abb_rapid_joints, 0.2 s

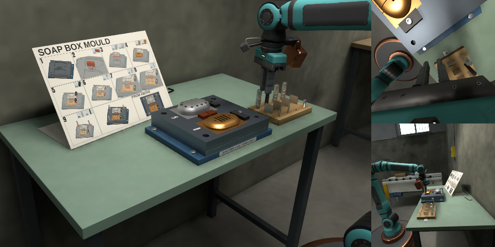R joints 6 -16 115 0 81 111, 492 -42 956, 0 1 -100, 89 -46 0, 20. Camera -72 929 1332, 62 -66 -42, -72 -69 3
MoveAbsJ [5.8,-15.6,114.9,0.5,80.7,111.3], vmax, fine, tool0;
g_MoveTo 19.8;

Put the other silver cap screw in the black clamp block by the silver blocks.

MoveAbsJ [15.0,-15.4,115.2,0.1,80.2,75.1], vmax, fine, tool0;
g_MoveTo 22.8;
